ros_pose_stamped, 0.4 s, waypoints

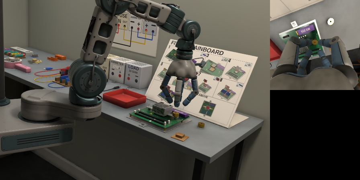R 513 -189 93, 0 0 -100, -69 -72 0, 35, tips 0 -27 158, 27 0 157, 0 27 157, -27 0 157. Base. Camera -235 -1089 469, 50 81 -29, 86 -50 9
pose: {position: {x: 0.5130, y: -0.1889, z: 0.0931}, orientation: {x: 0.928, y: -0.373, z: 0.001, w: 0.001}}
gripper: {position: 0.0352}
thumb: {thumb_x: 0.0000, thumb_y: -0.0272, thumb_z: 0.1576}
index: {index_x: 0.0271, index_y: 0.0000, index_z: 0.1572}
middle: {middle_x: 0.0000, middle_y: 0.0271, middle_z: 0.1570}
ring: {ring_x: -0.0271, ring_y: 0.0000, ring_z: 0.1571}
base: {forward: 0.0000, left: 0.0000, turn_left: 0.000}

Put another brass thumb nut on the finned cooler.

pose: {position: {x: 0.5572, y: -0.2299, z: 0.1463}, orientation: {x: 0.935, y: -0.354, z: 0.000, w: 0.003}}
gripper: {position: 0.0378}
thumb: {thumb_x: 0.0000, thumb_y: -0.0280, thumb_z: 0.1576}
index: {index_x: 0.0284, index_y: 0.0000, index_z: 0.1572}
middle: {middle_x: 0.0000, middle_y: 0.0288, middle_z: 0.1570}
ring: {ring_x: -0.0285, ring_y: 0.0000, ring_z: 0.1570}
